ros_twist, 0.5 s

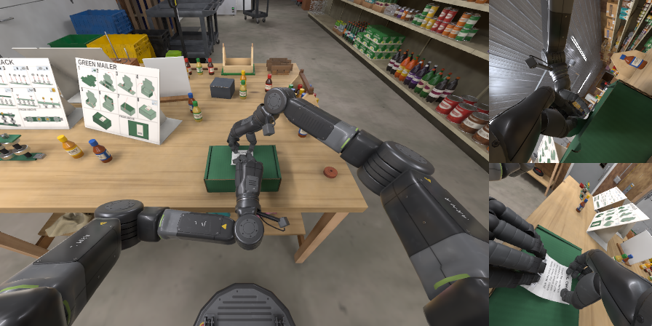R 555 7 932, 0 0 -100, 20 98 0, 30, tips 15 24 124, 21 69 125, 4 69 125, -12 70 122, -27 72 109. L 475 -7 948, 86 24 -46, -51 28 -81, 0, tips 16 -41 124, 21 -51 126, 4 -51 125, -13 -49 121, -28 -49 110. Base. Head 0 46. Camera 93 -1 1382, 67 0 -75, 0 -100 0

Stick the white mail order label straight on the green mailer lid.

right_twist: {linear: {x: -0.001, y: 0.001, z: 0.000}, angular: {x: 0.00, y: 0.00, z: 0.00}}
right_gripper: {position: 0.030}
right_thumb: {thumb_x: 0.000, thumb_y: 0.002, thumb_z: 0.000}
right_index: {index_x: 0.000, index_y: 0.000, index_z: 0.000}
right_middle: {middle_x: 0.000, middle_y: 0.000, middle_z: 0.000}
right_ring: {ring_x: 0.000, ring_y: 0.000, ring_z: 0.000}
right_little: {little_x: 0.000, little_y: 0.000, little_z: 0.000}
left_twist: {linear: {x: 0.000, y: 0.000, z: 0.000}, angular: {x: 0.00, y: 0.00, z: 0.00}}
left_gripper: {position: 0.000}
left_thumb: {thumb_x: -0.004, thumb_y: 0.005, thumb_z: 0.003}
left_index: {index_x: 0.001, index_y: -0.005, index_z: 0.002}
left_middle: {middle_x: 0.000, middle_y: 0.000, middle_z: 0.000}
left_ring: {ring_x: 0.000, ring_y: 0.000, ring_z: 0.000}
left_little: {little_x: 0.000, little_y: 0.000, little_z: 0.000}
cmd_vel: {linear: {x: 0.000, y: 0.000}, angular: {z: 0.000}}
head: {pan: 0.00, tilt: 0.00}
